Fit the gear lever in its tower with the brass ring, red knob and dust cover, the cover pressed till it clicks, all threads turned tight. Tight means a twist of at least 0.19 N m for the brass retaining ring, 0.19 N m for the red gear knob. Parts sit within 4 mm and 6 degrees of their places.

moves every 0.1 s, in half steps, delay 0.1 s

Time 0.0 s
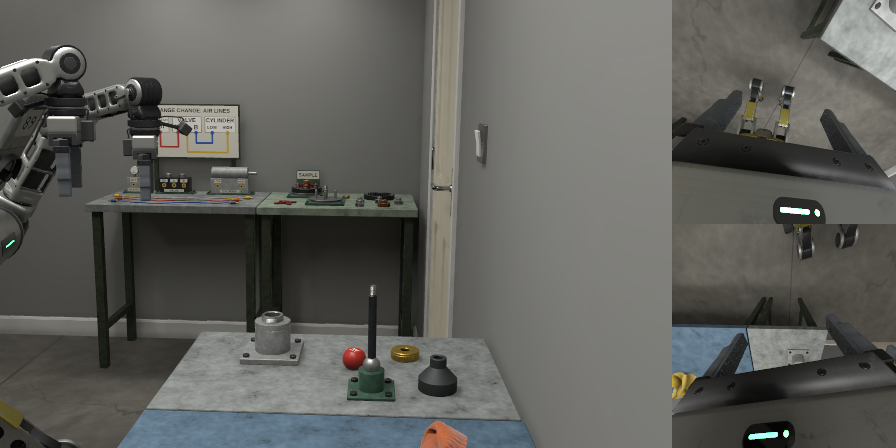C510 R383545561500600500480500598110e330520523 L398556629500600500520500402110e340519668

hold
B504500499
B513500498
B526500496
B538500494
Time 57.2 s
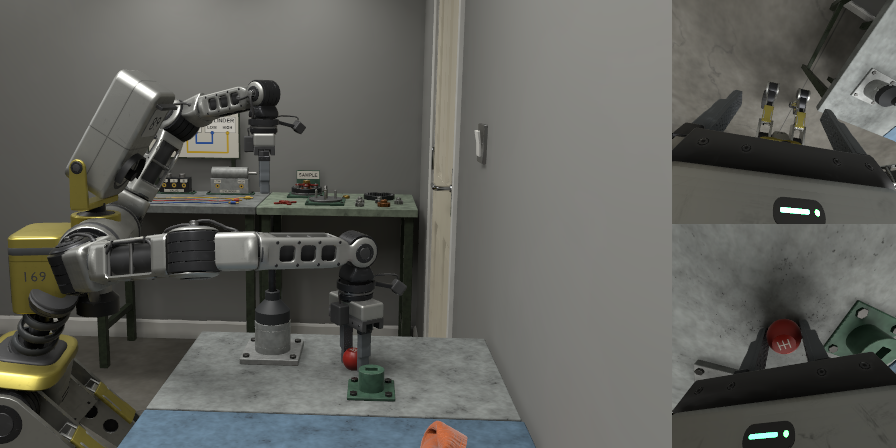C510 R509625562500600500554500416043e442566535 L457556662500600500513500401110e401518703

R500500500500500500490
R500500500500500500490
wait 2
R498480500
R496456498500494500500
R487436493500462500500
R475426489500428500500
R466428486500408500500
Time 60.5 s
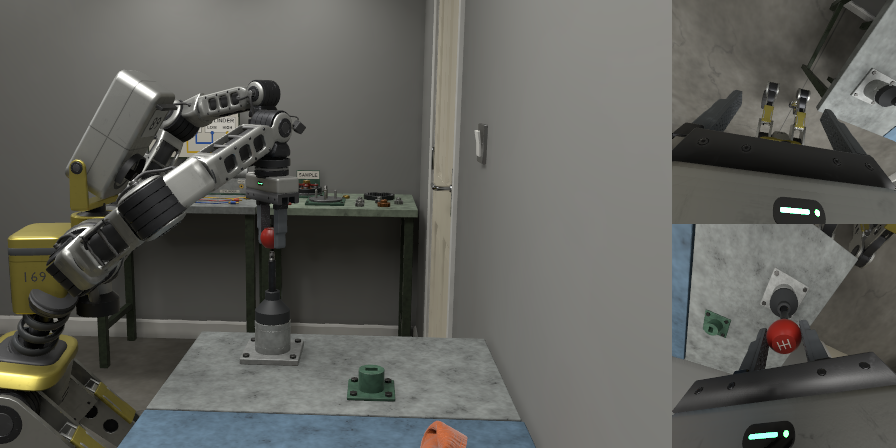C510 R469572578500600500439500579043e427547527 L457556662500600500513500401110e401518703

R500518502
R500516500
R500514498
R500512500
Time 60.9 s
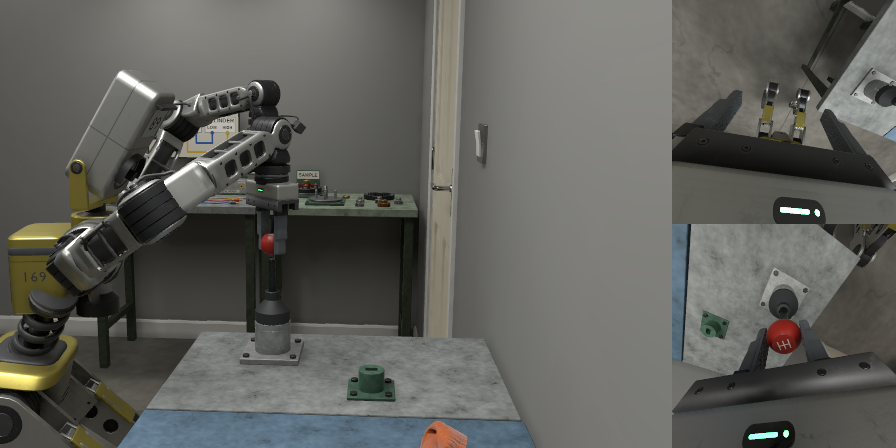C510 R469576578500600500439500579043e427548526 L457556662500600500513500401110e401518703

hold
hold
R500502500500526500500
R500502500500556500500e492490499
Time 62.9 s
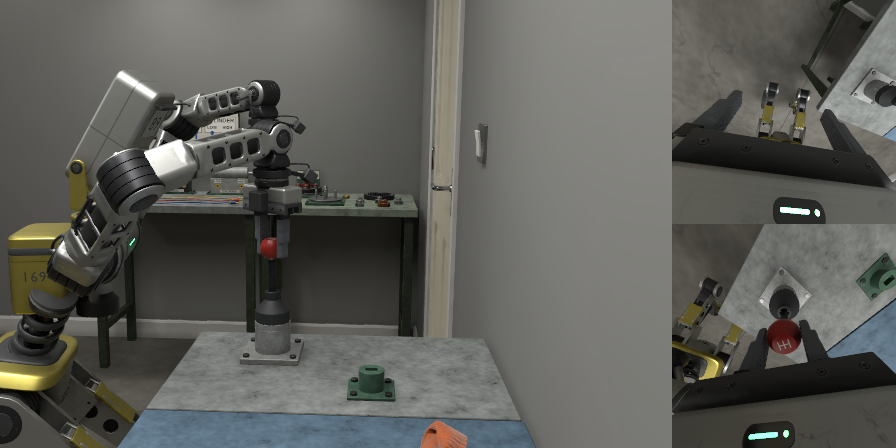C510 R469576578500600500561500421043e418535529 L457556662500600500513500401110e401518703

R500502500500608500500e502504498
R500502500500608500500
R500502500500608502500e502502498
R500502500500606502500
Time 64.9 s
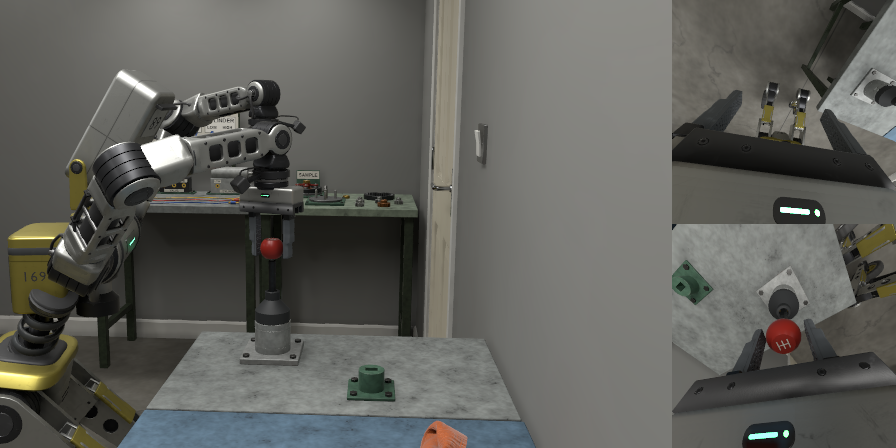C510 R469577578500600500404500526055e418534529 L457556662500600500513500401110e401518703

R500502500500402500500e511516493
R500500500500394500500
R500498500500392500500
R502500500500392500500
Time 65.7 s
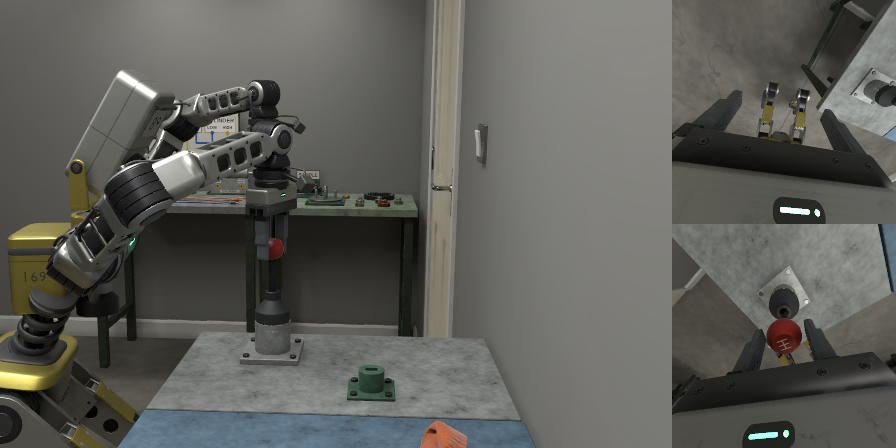C510 R469577578500600500487500401055e423542527 L457556662500600500513500401110e401518703

R500502500500392500500e508512497
R500500500500392500500
R500500500500394498500
R500500500500394500500
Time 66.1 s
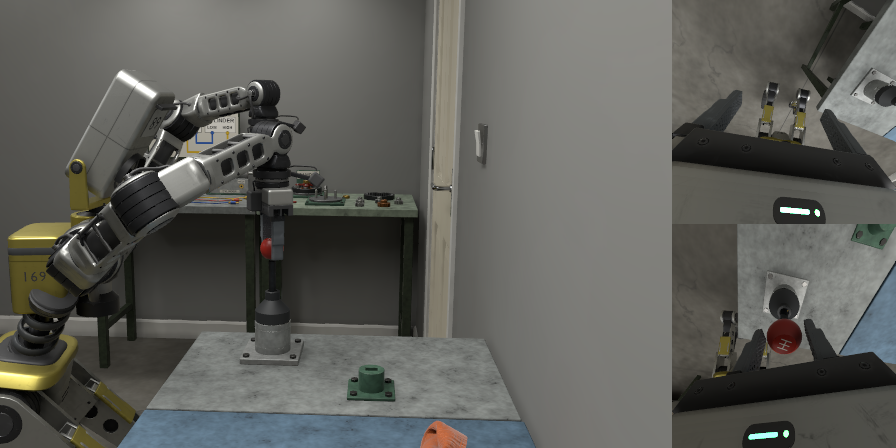C510 R469577578500600500555500417055e425545526 L457556662500600500513500401110e401518703

R500500500500392500500e504508500
R500500500500392500500e496496500
R500500500500392500500
R500500500500392500500e500500500
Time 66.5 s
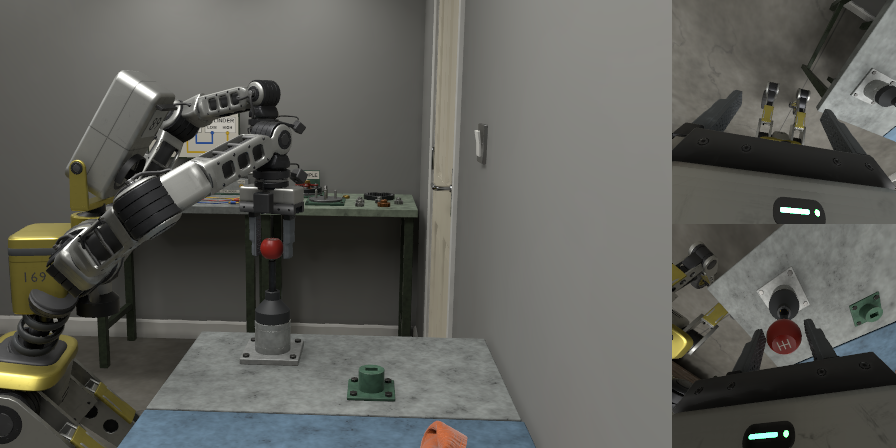C510 R469577578500600500600500495055e426547526 L457556662500600500513500401110e401518703

R500500500500394500500e498496500
R500498502500392500500
R500500500500392500500e500498500
R500502500500394500500
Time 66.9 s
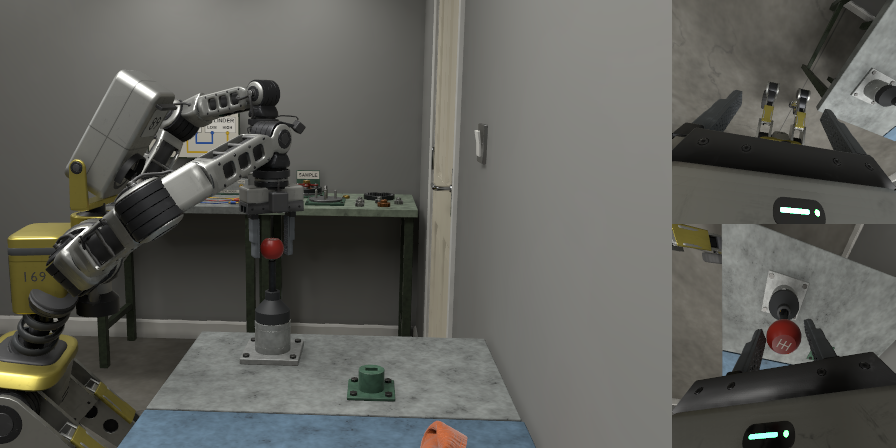C510 R470577578500600500579500562055e426546526 L457556662500600500513500401110e401518703

R500500500500396500500e500502500
R502500500500412500500e496494500
R500498500500432500460
R498498500500460500460
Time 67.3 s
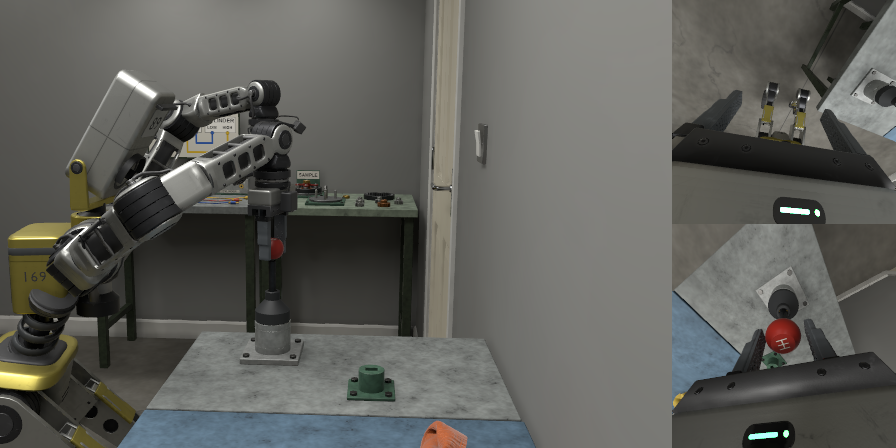C510 R469576578500600500520500598043e426546526 L457556662500600500513500401110e401518703

R500502500500488500460
R500502500500522500490e494492501
R500502500500554500490
R500502500500582500490
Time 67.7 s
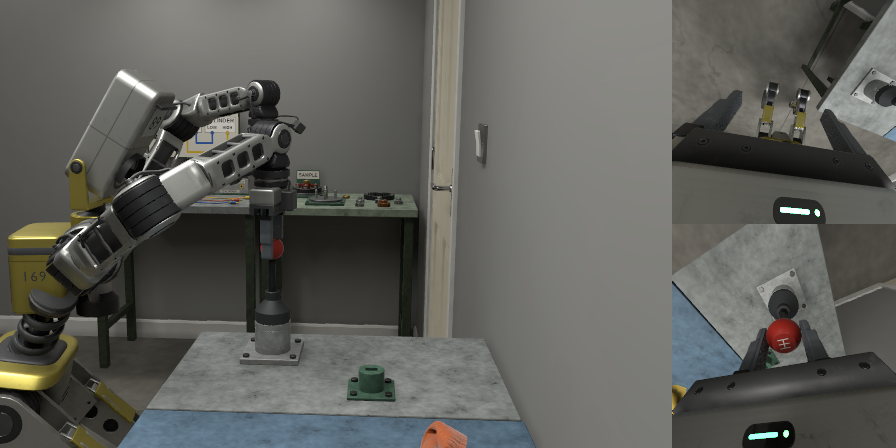C510 R469576578501600500536499593043e425545526 L457556662500600500513500401110e401518703

R500502500500600502500e490486503
R500502500500608502500
R500502500500610500500
R500502500500610500500e488482503
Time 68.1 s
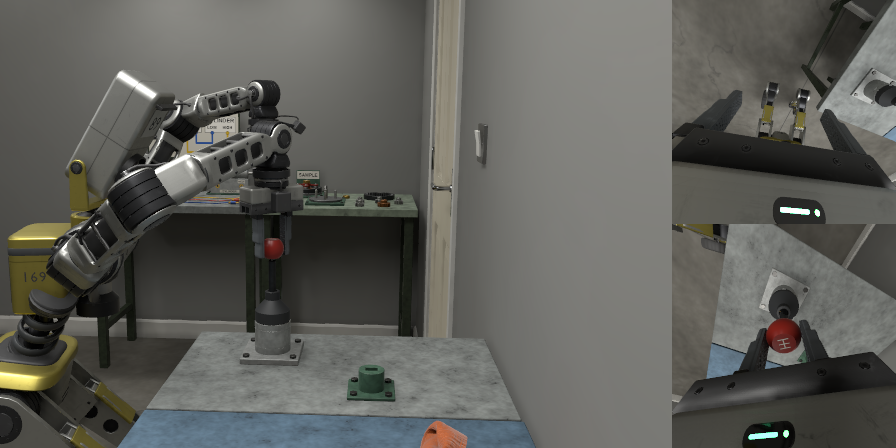C510 R469576578501600500592499539043e423543527 L457556662500600500513500401110e401518703

R500502500500608502500
R500502500500608502500
R500502500500610502500e489482507
R500502500500610502500
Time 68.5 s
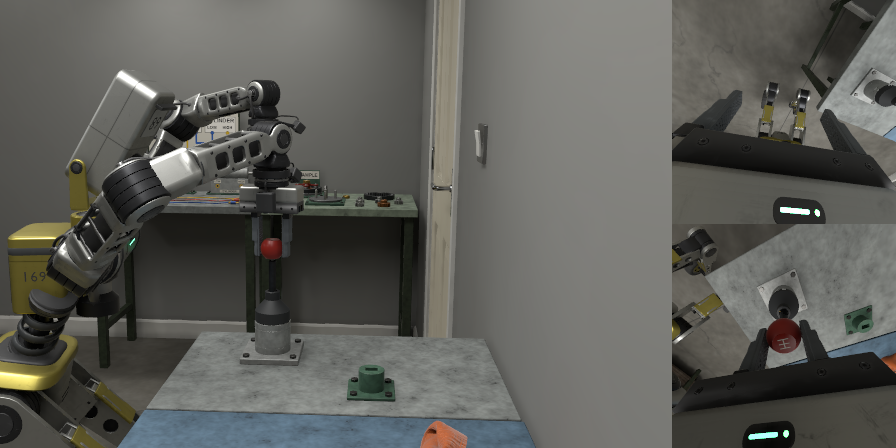C510 R470576578501600500591500458043e420538528 L457556662500600500513500401110e401518703

R500502500500610502500
R500502500500610502500e487480508
R500502500500610500500e493488505
R498502502502608500500
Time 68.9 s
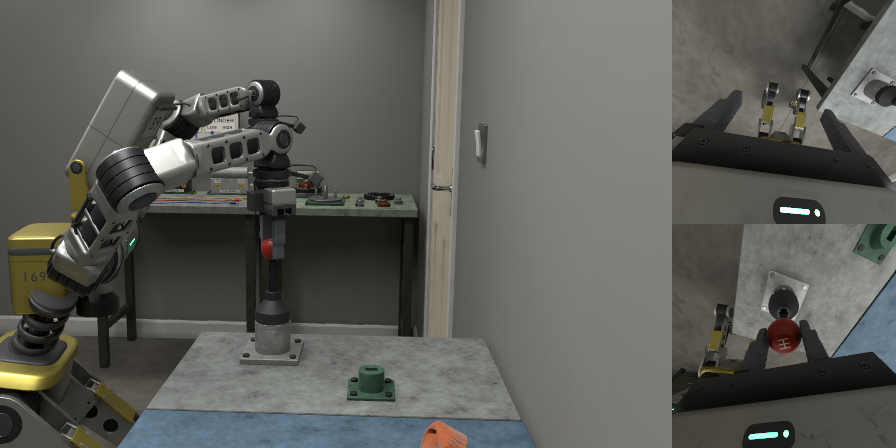C510 R469576578500600499529499404043e418535529 L457556662500600500513500401110e401518703

R500502500502608500500e500502498
R500502502502610500500
R500502502502610500500e502504498
R500502502502610500500
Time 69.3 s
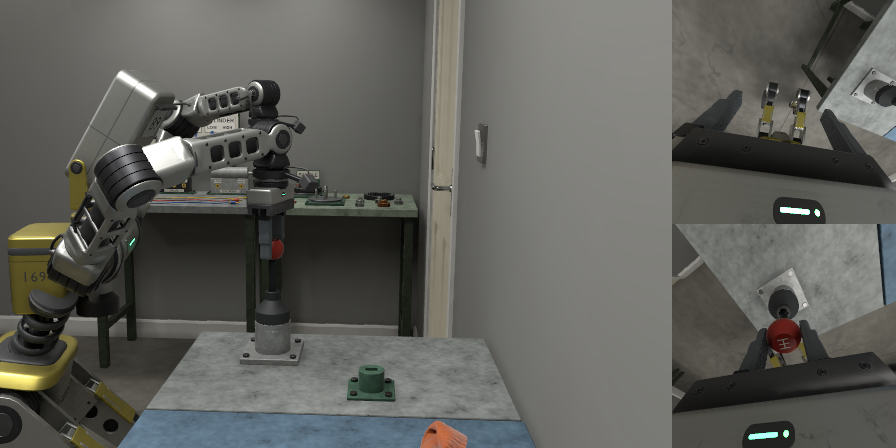C510 R469577578500600499440499420043e418535529 L457556662500600500513500401110e401518703

R502502500502610500500e502504498
R502502500502610500500
R502502500502610500500e502504496
R502502500500608498500
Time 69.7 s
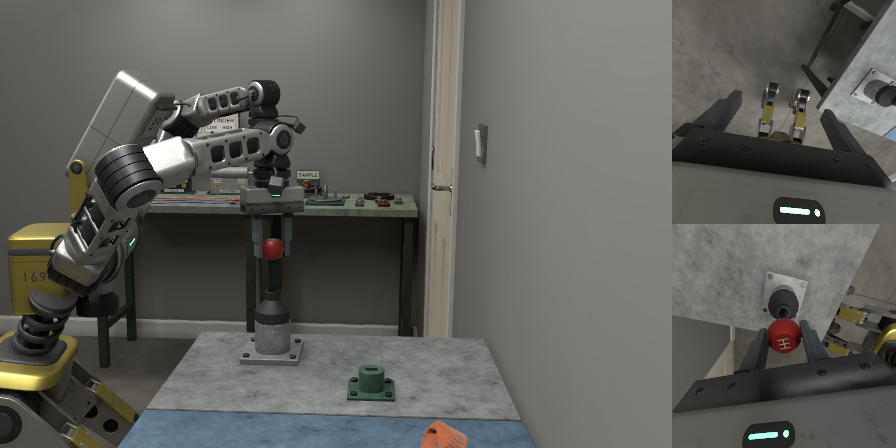C510 R469577578499600500402499480043e418535529 L457556662500600500513500401110e401518703

R502502500500606498500
R500502500500590498500
R502502500500570498512
R502502500500542498500
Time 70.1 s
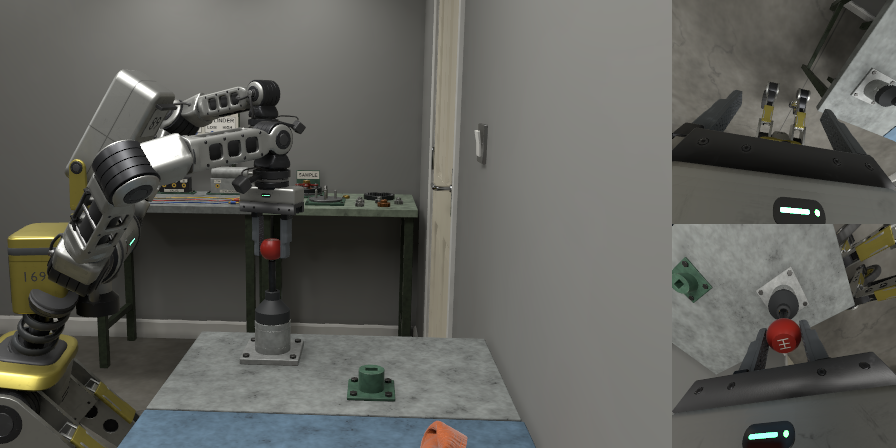C510 R469577578500600500411500546055e416532531 L457556662500600500513500401110e401518703

R500500500500518500500
hold
hold
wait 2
R500500500500472500500
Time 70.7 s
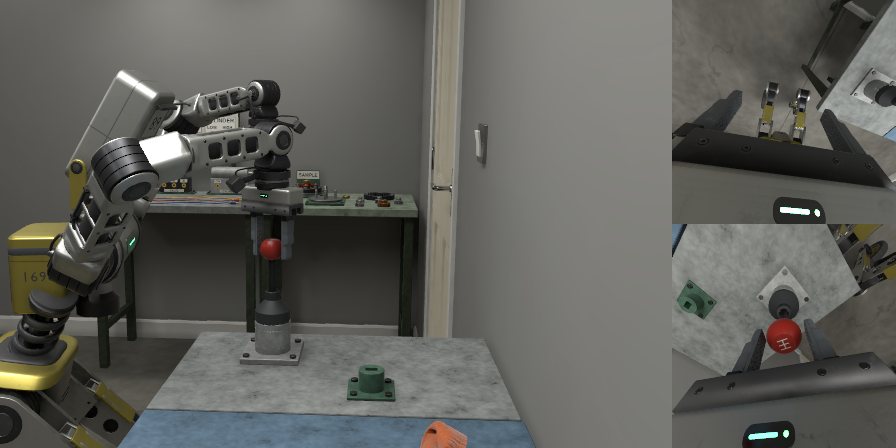C510 R469577578500600500415500553055e416532531 L457556662500600500513500401110e401518703

R500500500500442500500
R500502500500418500500
R500500500500400500500e509516491
R500500500500392500500
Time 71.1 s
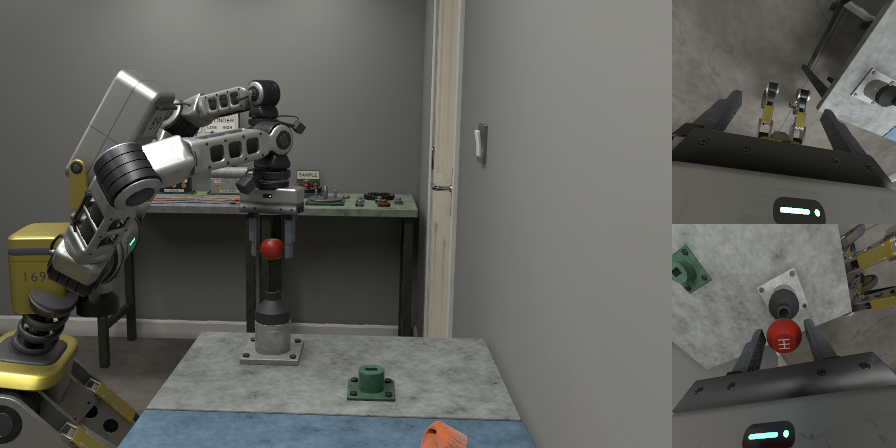C510 R469577578500600500400500507055e418535529 L457556662500600500513500401110e401518703

R500500500500390500500
R500500500500390500500
R500500500500390500500e509516495
R500500500502390500500
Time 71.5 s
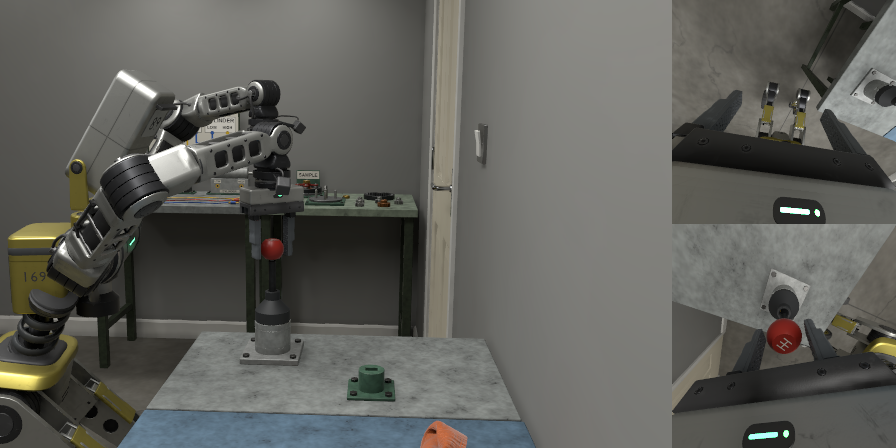C510 R469577578500600500428500431055e421539527 L457556662500600500513500401110e401518703

R500500500500390500500
R500500500500390500500e510514497
R500500500500390500500
R500500500500390500500
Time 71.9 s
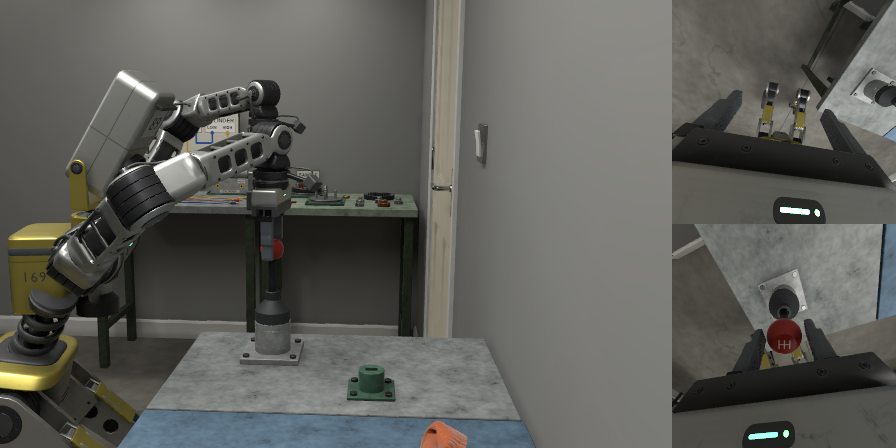C510 R469577578500600500515500401055e424543527 L457556662500600500513500401110e401518703

R502502500500390500500
R500500500500390500500e508512497
R500500500500390500500
R500500500500390500500e502504500
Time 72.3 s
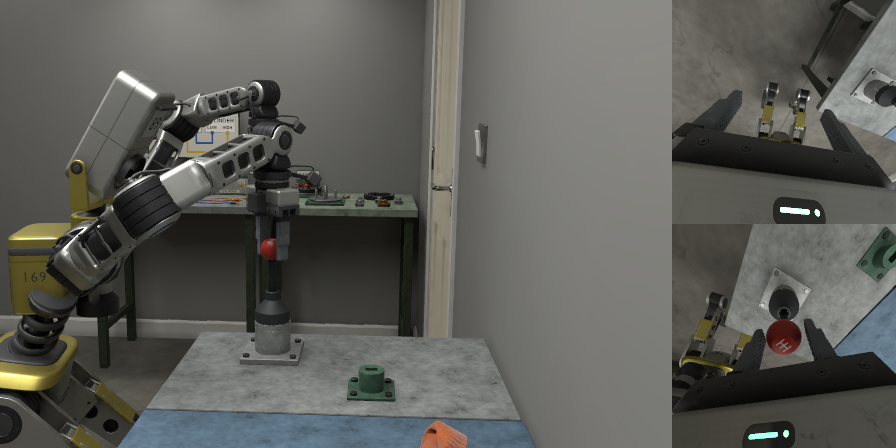C510 R469577578500600500577500437055e426546526 L457556662500600500513500401110e401518703

R500502500500390500500e498498500
R500498502500390500500
R500500500500390500500e498498500
R500500500500390500500
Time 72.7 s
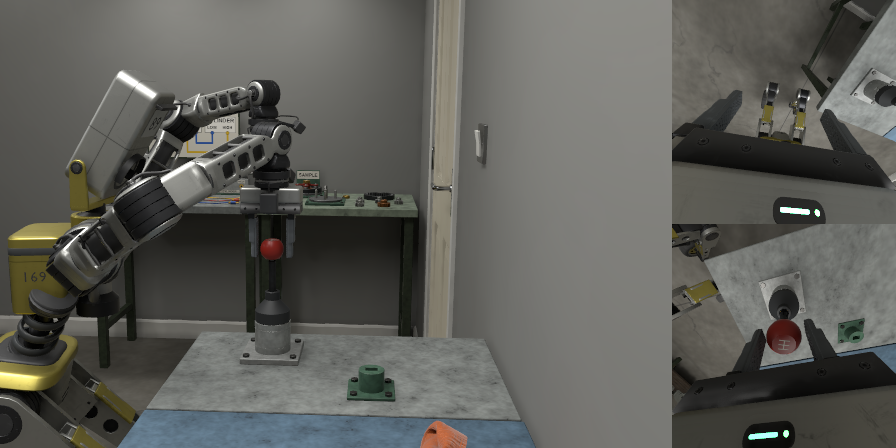C510 R470577578500600500597500526055e426546526 L457556662500600500513500401110e401519703

R498498500500390500500e500500500
R500500500500390500500e498496498
R500500500500394500500
R500500500500410500500e504506500
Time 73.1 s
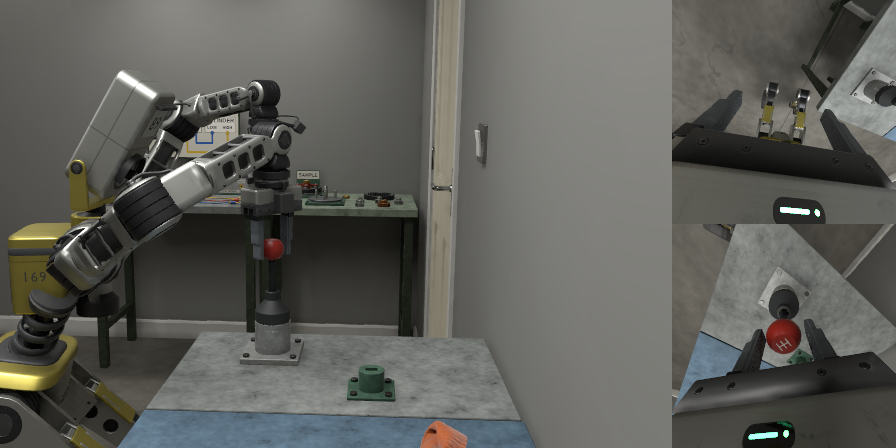C510 R469577578500600500555500584055e426547526 L457556662500600500513500401110e401518703

R500502500500430500460e498500500
R500500500500458500460
R500500500500488500460
R500500500500522500490
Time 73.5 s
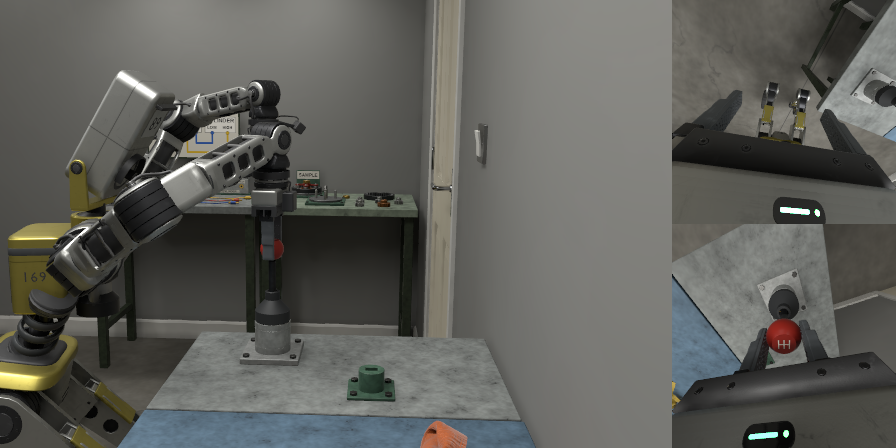C510 R469577578500600500514500599042e426547526 L457556662500600500513500401110e401518703

R500500500500554500490
R500500500500582500490e492484503
R500500500500602500500
R500500500500608500500
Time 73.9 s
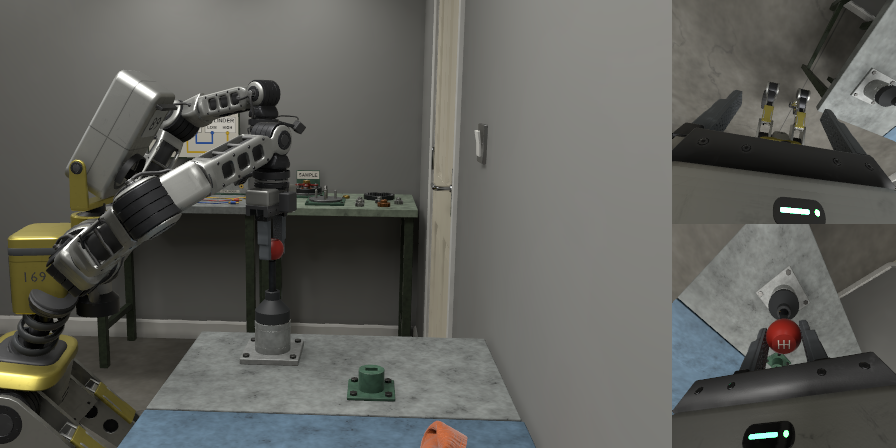C510 R469577578500600500558500582042e425545526 L457556662500600500513500401110e401518703

R500500500500610502500e489482505
R500500500500610500500
R500500500500610500500
R500500500500610500500e488482503
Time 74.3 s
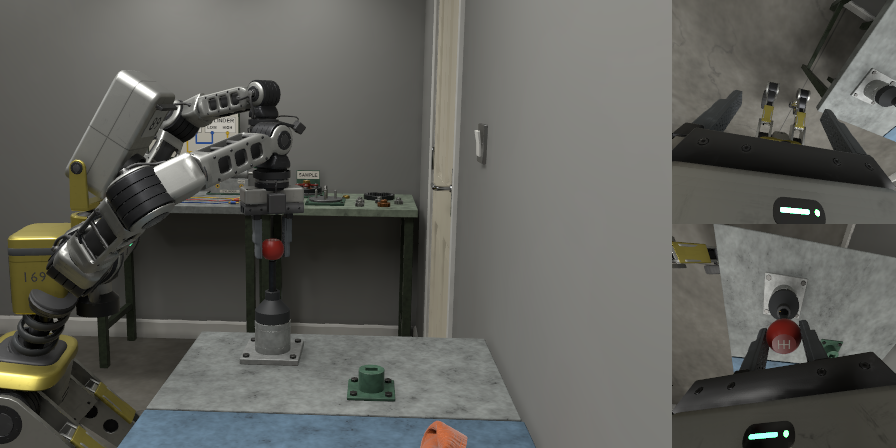C510 R469577578500600500599500512042e422541527 L457556662500600500513500401110e401518703

R500500500500610500500
R500500500500610500500
R500500500500610500500e487480508
R500500500502610500500
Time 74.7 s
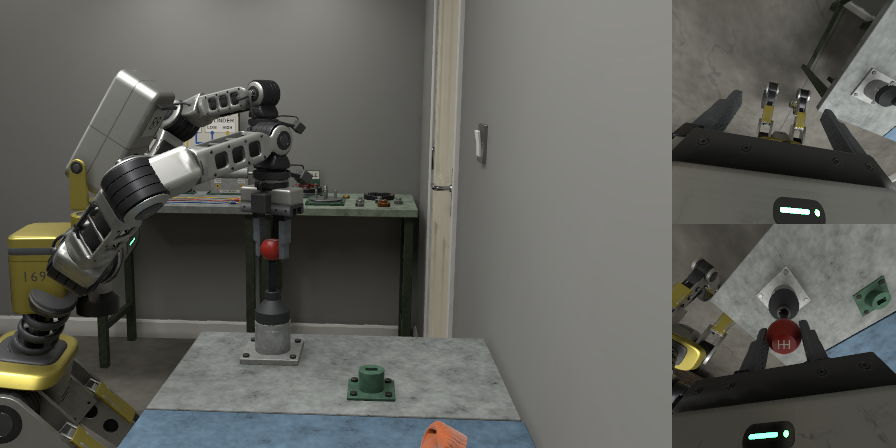C510 R469577578500600500575500434042e420537528 L457556662500600500513500401110e401518703

R500500500502610500500
R500500502500610500500e496494504
R500500502500610500500
R500500500502610500500e500500500
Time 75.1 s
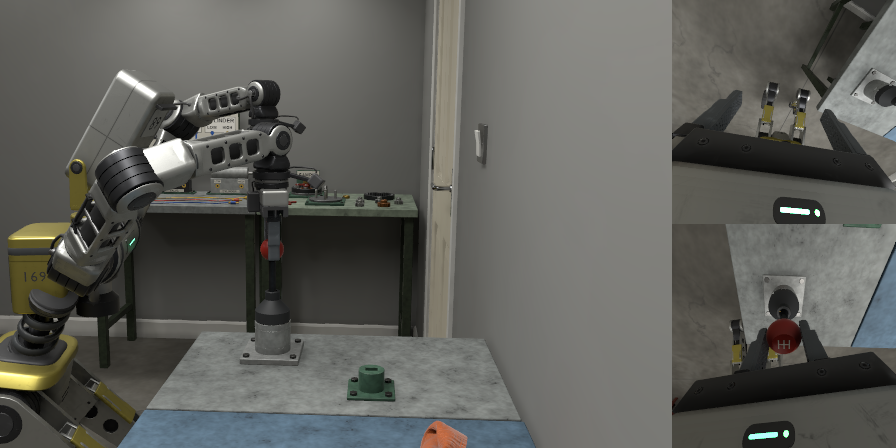C510 R469577578500600499490499400042e418535529 L457556662500600500513500401110e401518703

R500500500502610500500
R500500500502610500500e502502498
R500500502500612500500e506506497
R502500500500612500500
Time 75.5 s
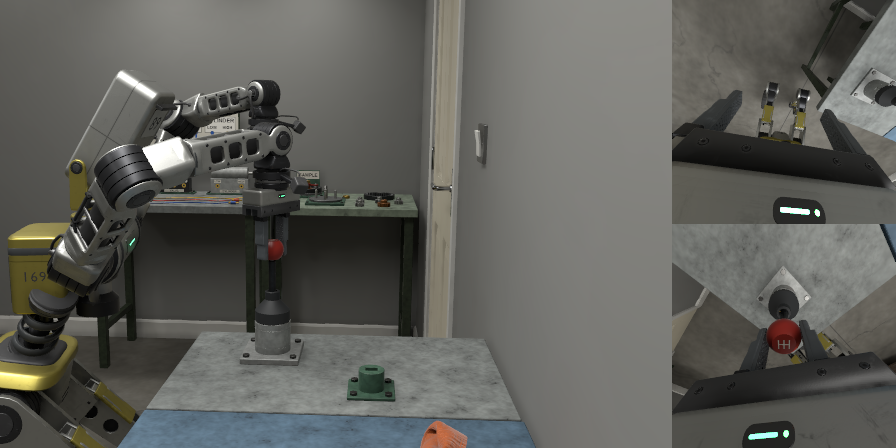C510 R469577578500600500426500433042e418535529 L457556662500600500513500401110e401518703

R502500500502610500500e500502498
R500500500500610498500
R500500500500606500500
R500500500500590500500
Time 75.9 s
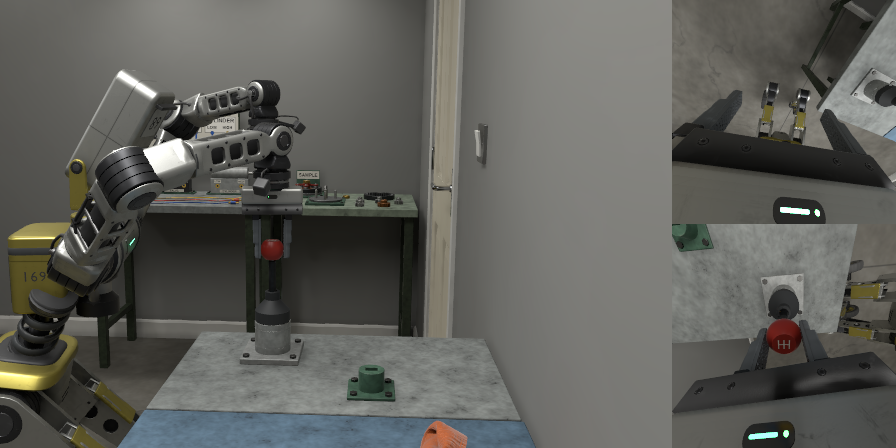C510 R469577578500600500401500511042e417534530 L457556662500600500513500401110e401518703

R500500500500570500513
R500500500500542500500
R500500500500518500500
hold
